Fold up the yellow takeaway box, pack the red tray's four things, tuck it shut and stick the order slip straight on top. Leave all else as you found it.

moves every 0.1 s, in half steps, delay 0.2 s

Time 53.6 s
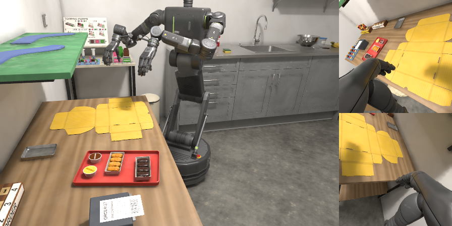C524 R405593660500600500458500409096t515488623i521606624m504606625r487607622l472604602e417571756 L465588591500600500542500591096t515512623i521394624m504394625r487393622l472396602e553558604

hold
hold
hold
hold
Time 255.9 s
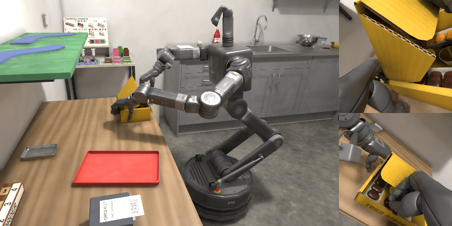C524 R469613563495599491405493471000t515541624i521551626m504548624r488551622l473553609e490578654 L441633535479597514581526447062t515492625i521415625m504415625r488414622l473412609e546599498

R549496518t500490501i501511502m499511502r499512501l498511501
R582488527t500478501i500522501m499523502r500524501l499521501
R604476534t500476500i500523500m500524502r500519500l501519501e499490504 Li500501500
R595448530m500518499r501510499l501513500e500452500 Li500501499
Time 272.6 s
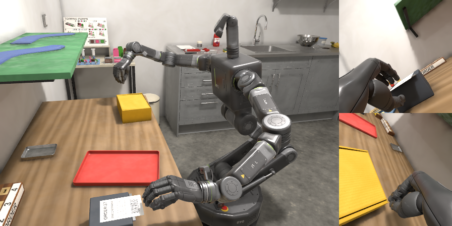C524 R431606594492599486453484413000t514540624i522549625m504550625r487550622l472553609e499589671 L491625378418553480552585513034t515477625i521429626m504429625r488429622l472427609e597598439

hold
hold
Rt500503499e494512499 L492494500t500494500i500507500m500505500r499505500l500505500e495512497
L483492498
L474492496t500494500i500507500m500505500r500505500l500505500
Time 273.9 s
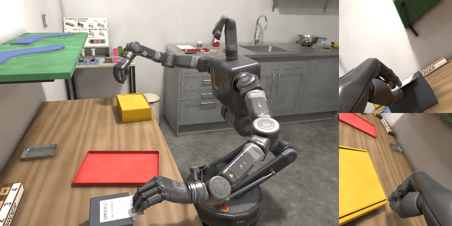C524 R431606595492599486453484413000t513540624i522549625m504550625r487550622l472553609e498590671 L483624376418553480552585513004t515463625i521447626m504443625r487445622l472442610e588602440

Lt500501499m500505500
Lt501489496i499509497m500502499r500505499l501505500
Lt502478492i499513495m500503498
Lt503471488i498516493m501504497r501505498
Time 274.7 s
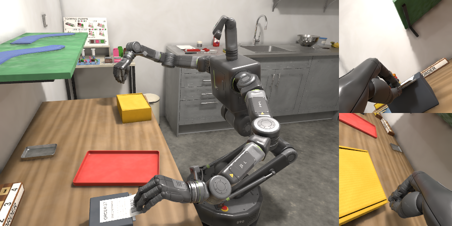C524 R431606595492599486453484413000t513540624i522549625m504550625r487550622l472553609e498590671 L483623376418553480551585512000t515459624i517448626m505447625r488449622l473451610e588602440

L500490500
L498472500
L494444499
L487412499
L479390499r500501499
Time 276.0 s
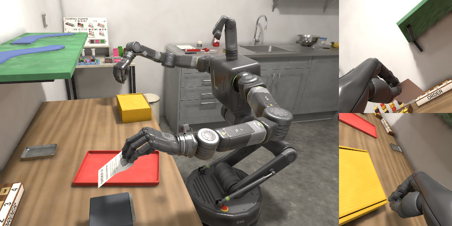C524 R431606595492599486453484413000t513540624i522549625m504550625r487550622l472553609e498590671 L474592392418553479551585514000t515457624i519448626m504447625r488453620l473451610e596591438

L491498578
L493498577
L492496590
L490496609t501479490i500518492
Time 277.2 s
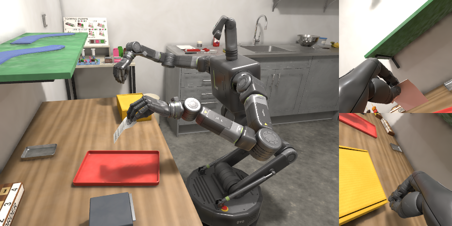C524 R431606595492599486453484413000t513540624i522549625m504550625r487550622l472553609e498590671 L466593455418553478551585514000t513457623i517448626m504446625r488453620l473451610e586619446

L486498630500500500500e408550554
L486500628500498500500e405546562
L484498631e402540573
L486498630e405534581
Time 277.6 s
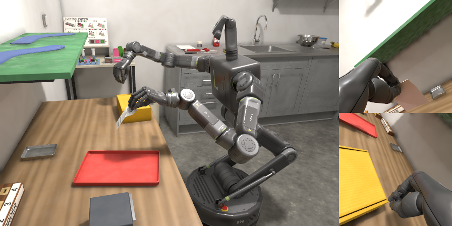C524 R431606595493599486453484413000t513540624i522549625m504550625r487550622l472553609e498590671 L463593481418553478551585514000t514457624i519448626m504446625r488453620l473451610e568630456

L486500630e409528588
Ri500501500 L486500630500498500500e412522594
L486498630e418514599
L486498628e427510603
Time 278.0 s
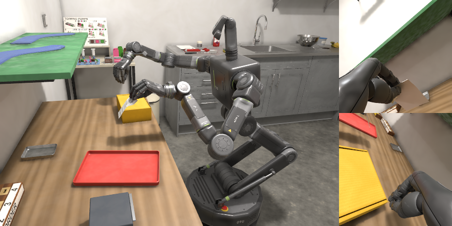C524 R431606595493599486453484413000t513540624i522549625m504550625r487550622l472553609e498590671 L460593507419553477551585515000t514457624i519448626m504446625r488453620l473451610e550635474

L486498628e434498597
Rt501504499 L486498628e437486594
L486500628e444484599
L486500628500500500500e452484605
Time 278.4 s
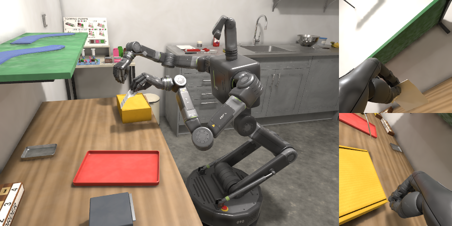C524 R431606595492599486453484413000t513540624i521549625m504550625r487550622l472553609e498590671 L457593533419553476551585515000t514457624i519448626m504446625r488453620l473451610e536635493

Rm500499500 L487500626e453470593
L488502618e450446571
Rt501503499 L492514590e460444540
L495530552500500500500e477462515
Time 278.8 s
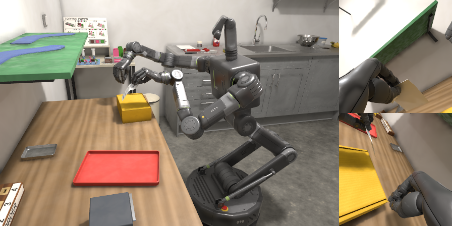C524 R431606595493599486453484413000t513540624i521549625m504550625r487550622l472553609e498590671 L454594559419553475551585515000t514457624i519448626m504446625r488453620l473451610e526629511

L500532520e490482500
L501518506
L502502500t503480491m500508496
Ri501502500
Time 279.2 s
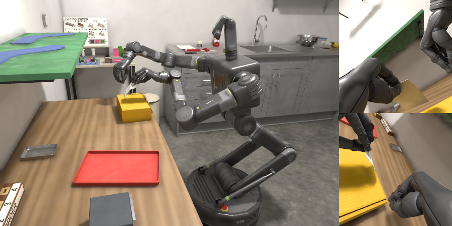C524 R431606595493599486453484413000t513540624i521549625m504550625r487550622l472553609e498590671 L453599569419553475551585515000t514457624i519448626m504446625r488453620l473451610e523624513

hold
hold
Ri500502500
L503500495
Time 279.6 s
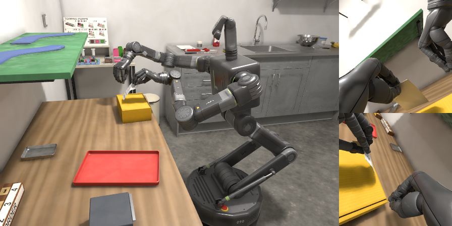C524 R431606595492599486453484413000t514540624i522549625m504550625r487550622l472553609e498590671 L453599569419553475551585515000t514457624i519448626m504446625r488453620l473451610e523624513

L503500493
hold
hold
hold
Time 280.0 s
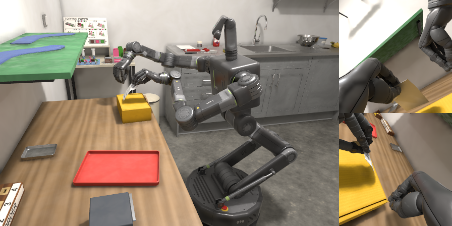C524 R431606595493599486453484413000t513540624i522549625m504550625r487550622l472553609e498590671 L453599568419553475551585515000t514457624i519448626m504446625r488453620l473451610e523624512

L498502498509494502500e495490507
L494508499513490505500e490482508
L494514499513490505500e491484506
L498520498e496492499
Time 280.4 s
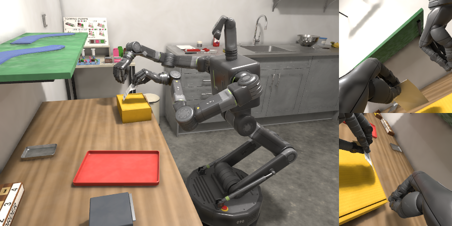C524 R431606595492599486453484413000t513540624i522549625m504550625r487550622l472553609e498590671 L452600568419553475550585519000t514457624i519448626m504446625r488453620l473451610e523623513

L508520500e499496496
L517520502e499496494
L524522507e497492495
L528528508t504480492m500507496e495490495
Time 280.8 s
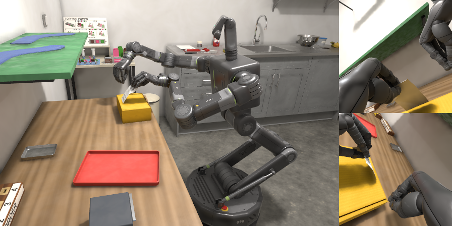C524 R431606595493599486453484413000t513540624i522549625m504550625r487550622l472553609e498590671 L452604568419553475548584524000t514457624i519448626m504446625r488453620l473451610e522622512

L528532508e500500498
R505498493 L526534506e506512501
R516504462500498500500 L522534505m501506497e509518504
R528514424 L519532504
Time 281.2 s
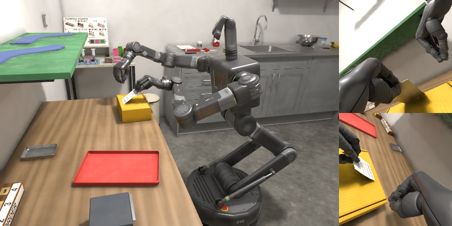C524 R431606595493599486453484413000t513540624i522549625m504550625r487550622l472553609e498590671 L457610570419553475548585524000t514457624i519448626m503447625r488453620l473451610e522622511

R540524395500498500500 L515528501
R542526384498498500500 L510522500
R538536397498498500500 L506510501
R533546417
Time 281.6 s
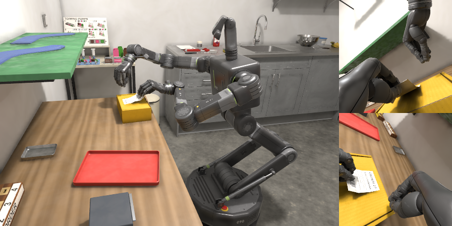C524 R436610580493599486454484413000t513540624i522549625m504550625r487550622l472553609e495592664 L460617571419553475548584524000t514457624i519448626m503446625r488453620l473451610e524625511

R523550446e493518477
R515542466
R507526484
hold
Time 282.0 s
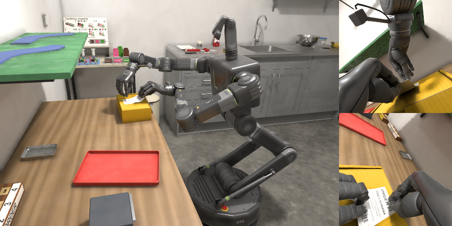C524 R441618565493599485454484413000t513540624i522549625m504550625r487550622l472553609e493596658 L460618571419553475548585524000t514457624i519448626m503446625r488453620l473451610e524625512

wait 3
Lt503482492m501507496
R503496497
R503496495
hold
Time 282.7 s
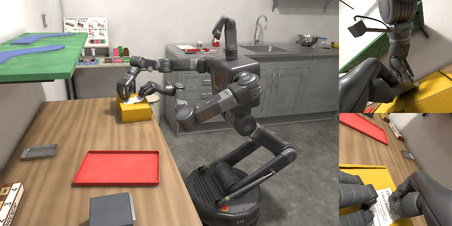C524 R442621564493599485454484413000t513540624i522549625m504550625r487550622l472553609e493596658 L460618571419553475548584524000t514457624i519448626m503446625r488453620l473451610e524625512

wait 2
R502500500
R502502500
R502506500
R502506500
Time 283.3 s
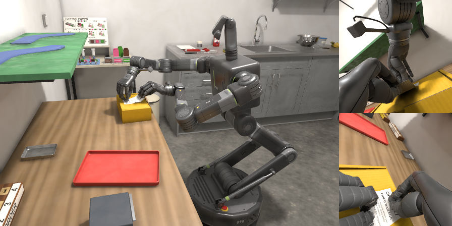C524 R442621564493599485454484413000t513540624i522549625m504550625r487550622l472553609e493597658 L460618571419553475548584524000t514457624i519448626m504446625r488453620l473451610e524625512

R502508500
R502510498t501513495i500497498m501497499
Rt503523488i499491495m501494497
Rt504528485i499488493m501493496
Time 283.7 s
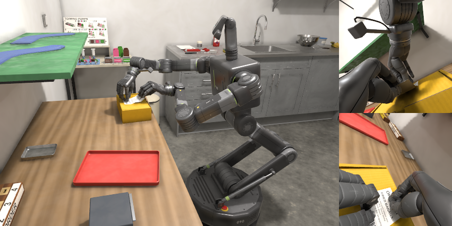C524 R442622564493599485454483413000t514541623i522549625m504550625r487550622l472553609e493597658 L460618571419553475548585524000t514457624i519448626m504446625r488453620l473451610e524625512

Rt504525486i499490494
Rt504523488
Ri496494496
Ri496493497 Lt502486495i500515494m500505498
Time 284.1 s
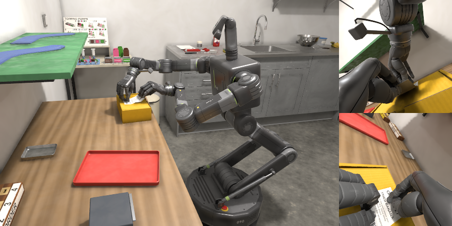C524 R442622564492599485454483413000t515549620i525545623m505549624r487550622l472553609e493597658 L460618571419553475548584524000t514457624i519448626m504446625r488453620l473451610e524625512

R502506500t503519490 Lt501495498i500505498m500502499
Ri495491496 Lt500501500i500499500m500499500r500499500
R504508499t502518491 Lt500501500m500499500r500498500l500498500
Rt501511495i495495497m500495498 Lt500502500i500498500m500498500r500497500l500497500
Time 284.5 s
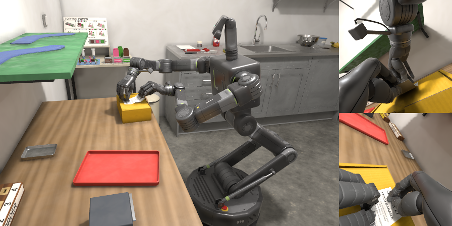C524 R442622563492599485454483413000t516552619i525546624m505549624r487550622l472553609e493597658 L460618571419553475548584524000t514458624i519447626m503446625r488453620l473451610e524625512

Rt500503499i496499500m500498500 Lt500503500i500498500m500498500r500497500l500496500
Rt499495502i497502501m499500501 Lt500507501i500493500m500494500r500492501l500494500
R502508500t499492502i499502501m499501501 Lt500512500i501491499m500493500r500491501l500487500
Lt501512500i501493499m501495500r500491501
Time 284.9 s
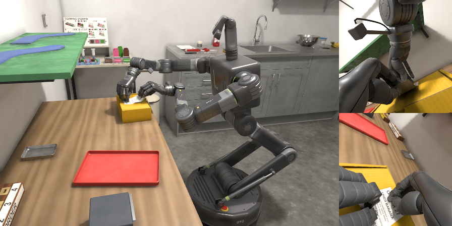C524 R442622563492599485454483413000t515552620i523548625m504549624r487550622l472553609e493597658 L460618571419553475548584524001t514460624i519445626m503443625r488450620l473447610e524625512

Rt499493501i500502501 Lt501510500r500493501
Ri501503501 Li501499500
Rt498494501m500502502
Rt498494501i502504501 Lr500499500
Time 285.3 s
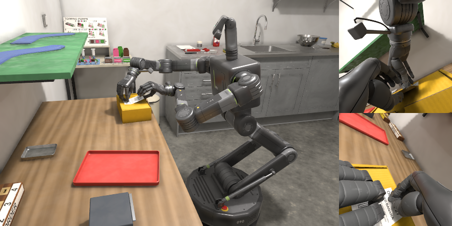C524 R442622563492599485454483413000t514549620i523548625m503549624r487550622l472553609e493597658 L460618571419553475548584524021t514473624i520437625m504437625r488439621l473435610e524625512

Lt501499500
Rt497493501i502504502m499503502
Lt502497500i500501500
Ri502505502 L502498500
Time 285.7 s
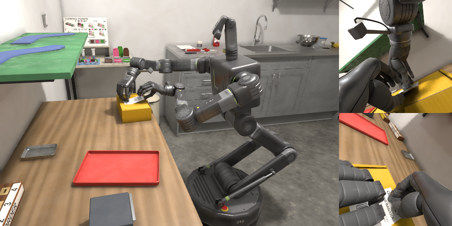C524 R442622563492599485454483413000t514549619i524548624m504548624r487550622l472553609e493597658 L460618571419553475548584524022t514474624i521437625m504437625r488437621l473435610e524625512

Lt502497500
hold
Rt496494501 Lt502498501
Lt501498501
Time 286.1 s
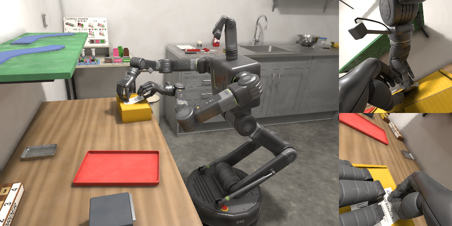C524 R442622563492599485454483413000t514547618i524548625m503548623r487550622l472553609e493597658 L460618571419553475548584524018t515471624i521438625m504437625r488437621l473435610e524625512

hold
hold
Rt496494502
L504498499
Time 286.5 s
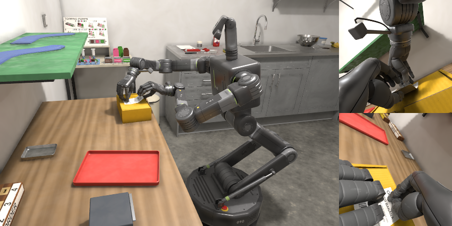C524 R442622564492599485454483413000t514547618i524548625m503548623r487550622l472553609e493597658 L460618571419553475548584524016t515469625i521438625m504437625r488437621l473435610e524625512

L506498499t500501499
L509498502
L513498501
L517496504
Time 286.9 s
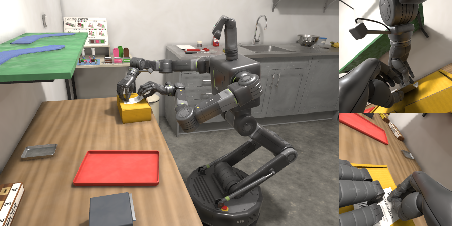C524 R442622564492599485454483413000t514546618i524548625m503548623r487550622l472553609e493597658 L461618571419553475548584524017t515469624i521438625m504437625r488437621l473435610e524626512

L519496504
L522496507t500499500
L524496507
L524496507
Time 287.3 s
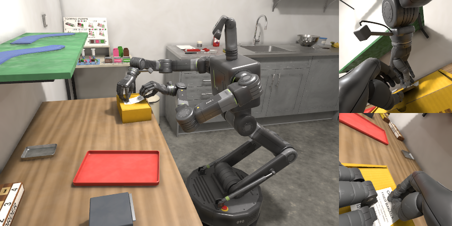C524 R442622564492599485454483413000t514546618i524548625m503548623r487550622l472553609e493597658 L464617572419553475548584524017t515470624i521438625m504437625r488437621l473435610e525626513

Rm499504503 L521496503e497496505
L517496502
hold
Ri501503501
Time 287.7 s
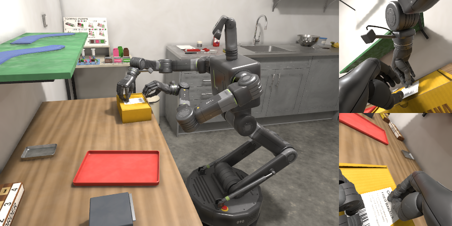C524 R442622564492599485454483413000t514546618i524549625m503548624r487550622l472553609e493597658 L468617574419553475548584524016t515469624i521438625m504437625r488437621l473435610e524626514

hold
hold
L524496505499500496500t500499500i500501500
L546498512498502492500t500495499i500503499m500501500e510520516
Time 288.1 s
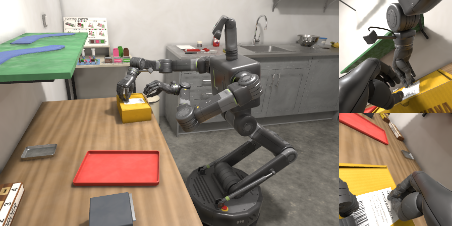C524 R442622563492599485454483413000t514546618i525551626m503547624r487550622l472553609e493597658 L469617574419553475548584524016t515469624i521438625m504437625r488437621l473435610e524626514

Ri500501500 L557510516499504488500t500499500i500501500m499500500e522536518
L554528510499506486500t500501500i500499500m500501500e534552513
Ri499500500 L539546501497506486500t500503501e541556501
L521560493497506488500
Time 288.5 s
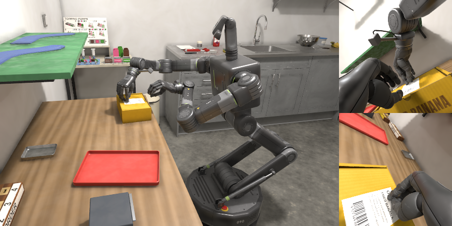C524 R442622564492599485454483413000t514545618i525552626m503548624r487550622l472553609e493597658 L477618576422558476553582523013t515466624i521439625m504438625r488437621l473435610e528632517

Ri498498499 L499560486498504490500
L482548482500502492500
Ri498498499 L469528482e514514482
L466508485500500498500e514514491
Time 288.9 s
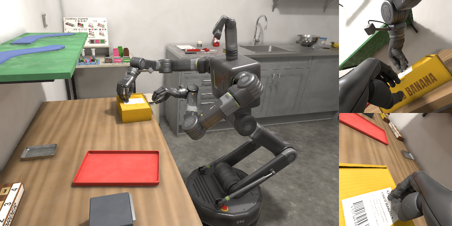C524 R442622563492599485454483413000t514545619i524551626m503547624r487550622l472553609e493597658 L480630575426563478560578519016t515469624i521438625m504438625r488437621l473435610e534639514

Ri499498500 L477498491e510512498
hold
L500498498
Ri499498499 Lm500498501
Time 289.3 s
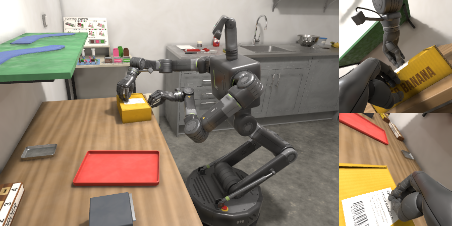C524 R442622563492599485454483413000t513544619i523551626m503547624r487550622l472553609e493597658 L474632573427564477562577519015t515469624i521438625m504439625r488437621l473435610e536641513

hold
R506508499i499498499 Lm500497501
R514508497
R528508496
R541508493 Lm499496501
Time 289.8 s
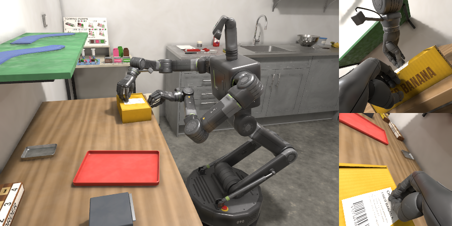C524 R442622564492599485454483413000t513544619i522550625m503548624r487550622l472553609e493597658 L474632573427564477561577519015t515469625i521438625m504439625r488437621l473435610e536641513

R550508495
R555508498t499499500i500498500m500501501
R558508503t499504499i499496499m500499500 Lm500496502
R556508510t502516494i499491496m501495498
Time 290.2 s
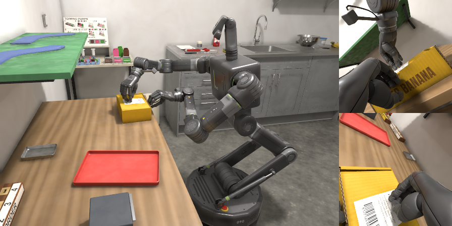C524 R449622563492598485454483413000t511542620i522549625m502551626r487550622l472553609e494598661 L474632573427564477561577519016t515469625i521438625m504439625r488437621l473435610e536641513

R552508513t504525488i498485493m501492496 Lm500496502
R546506514t503516493i499491495m501494497 Lm500496501
R540506512t502506498i500498499m502495498
R526506508t501496501i501504502m502497499
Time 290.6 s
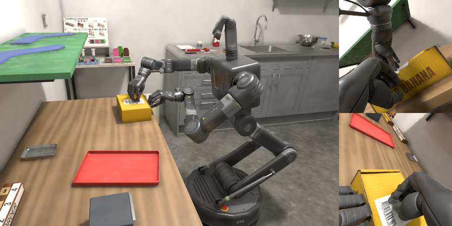C524 R459622565492598485454483413000t510548618i520543623m501553626r487550622l472553609e496598666 L474632573427564477561577519016t515469625i521438625m504439625r488437621l473435610e536642513

R517506502t500494502i500506503 Lm500495501
hold
hold
hold
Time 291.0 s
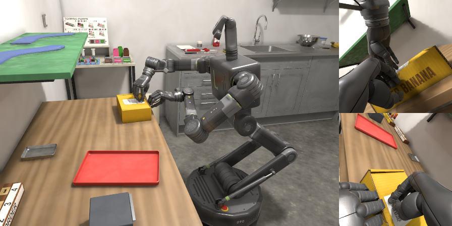C524 R463622566492599485454483413000t510546619i521546624m502552626r487550622l472553609e497599667 L474632573427564477561577519016t515469625i521438625m504439625r488437621l473435610e536642513

R496484501 Lm500495502
R484472502m501497499
R456472504
R436486506m501498499
R422494509 Lm500499500
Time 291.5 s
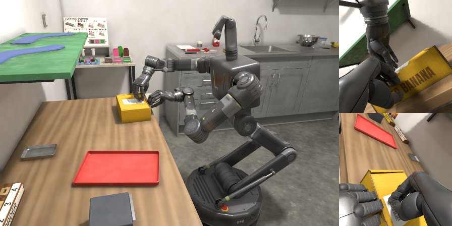C524 R461619566493599485454484413000t510545619i521547624m502552626r487550622l472553609e497597666 L474632573427564477561577519018t515469625i521438625m504435626r488437621l473435610e536641513

R420496508 Lm500501500
R424502507
R434506507 Lm500502499
R460518505 Lm500502499
